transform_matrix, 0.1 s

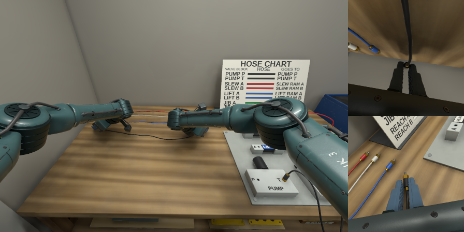R 650 -137 914, 52 -62 -59, -77 -64 -2, 11. L 659 353 919, 25 77 -58, -95 31 0, 11. Base. Head 0 34. Camera 118 0 1344, 83 0 -56, 0 -100 0
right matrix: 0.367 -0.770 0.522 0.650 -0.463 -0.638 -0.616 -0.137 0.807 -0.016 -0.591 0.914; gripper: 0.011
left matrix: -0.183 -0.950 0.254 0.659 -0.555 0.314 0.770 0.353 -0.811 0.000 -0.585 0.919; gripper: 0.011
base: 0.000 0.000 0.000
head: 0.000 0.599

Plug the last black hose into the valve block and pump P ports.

right matrix: 0.317 -0.812 0.490 0.634 -0.556 -0.578 -0.597 -0.147 0.768 -0.083 -0.635 0.952; gripper: 0.000
left matrix: -0.168 -0.957 0.235 0.647 -0.615 0.288 0.734 0.321 -0.770 -0.021 -0.637 0.950; gripper: 0.000
